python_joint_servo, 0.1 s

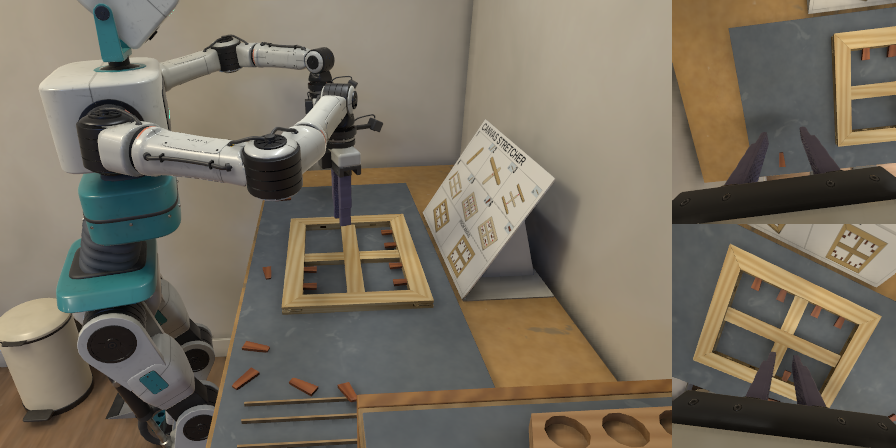R joints 86 41 -80 98 -92 97 57, 478 -193 131, 1 0 -100, 0 -100 0, 30. L joints 100 29 -98 78 100 -89 35, 540 160 153, 0 0 -100, -23 -97 0, 58. Torso joints 362. Base. Camera 178 -1150 613, 26 86 -45, 95 -30 -3
right.servo_j([1.501, 0.720, -1.404, 1.712, -1.610, 1.691, 0.987])
right.gripper.move(0.030)
left.servo_j([1.751, 0.503, -1.711, 1.367, 1.738, -1.549, 0.616])
left.gripper.move(0.058)
torso.move(0.362)
base.move(0.000, 0.000, 0.000)

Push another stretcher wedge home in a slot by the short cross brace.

right.servo_j([1.470, 0.886, -1.395, 1.870, -1.601, 1.685, 0.893])
left.servo_j([1.752, 0.503, -1.712, 1.368, 1.737, -1.549, 0.617])
